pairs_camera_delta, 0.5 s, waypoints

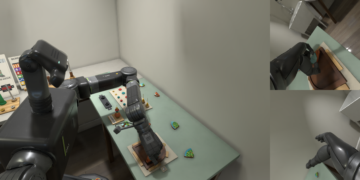R 122 277 334, 51 -56 65, 86 28 -43, 96, tips 15 -12 123, 21 106 124, 4 106 125, -13 107 122, -28 104 102. L 76 299 716, 23 75 62, -39 -51 76, 19, tips 17 -23 106, 17 -70 108, 6 -45 63, -10 -43 56, -22 -42 50. Base. Camera 678, -2 -83 -56

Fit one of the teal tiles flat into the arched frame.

R: position x=+0 y=+0 z=+0 rotation rx=+0.0 ry=+0.0 rz=-0.1 | L: position x=+0 y=+3 z=+2 rotation rx=-0.2 ry=+0.1 rz=-0.1 grip=-14 thumb thumb_x=+0 thumb_y=-4 thumb_z=-1 index index_x=+1 index_y=+6 index_z=-2 middle middle_x=+0 middle_y=+0 middle_z=+0 ring ring_x=+0 ring_y=+0 ring_z=+0 little little_x=+1 little_y=+1 little_z=+1 | base forward=+0 left=+0 turn_left=+0.0
